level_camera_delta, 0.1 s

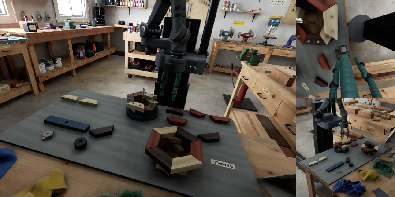R 145 359 743, 0 100 0, -35 0 94, 68. Base. Camera 459, 4 47 88, 100 -8 0

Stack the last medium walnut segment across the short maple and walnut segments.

R525526471501470499500 B500500500
